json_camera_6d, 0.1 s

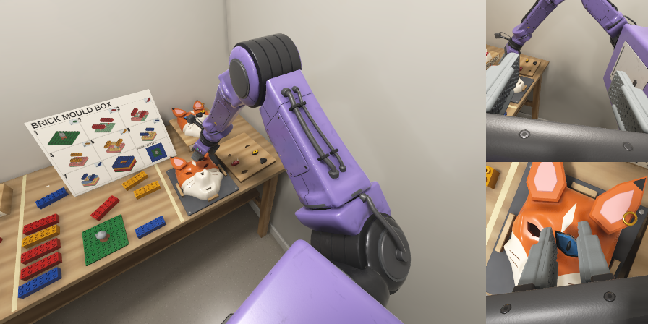R -175 -27 801, -47 41 78, 41 -68 61, 24. L -381 174 102, 71 -47 52, 70 54 -47, 94. Base. Head -45 48. Camera 700, 0 -67 -74
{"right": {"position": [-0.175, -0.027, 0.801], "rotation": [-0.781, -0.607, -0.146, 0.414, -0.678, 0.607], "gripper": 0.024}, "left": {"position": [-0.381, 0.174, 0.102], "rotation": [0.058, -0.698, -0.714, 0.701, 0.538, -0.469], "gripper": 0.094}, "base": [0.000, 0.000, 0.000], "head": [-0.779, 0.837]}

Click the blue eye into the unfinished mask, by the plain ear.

{"right": {"position": [-0.213, -0.003, 0.783], "rotation": [-0.744, -0.662, -0.097, 0.499, -0.646, 0.578], "gripper": 0.000}, "left": {"position": [-0.381, 0.174, 0.102], "rotation": [0.058, -0.698, -0.714, 0.701, 0.538, -0.469], "gripper": 0.094}, "base": [0.000, 0.000, 0.000], "head": [-0.778, 0.837]}
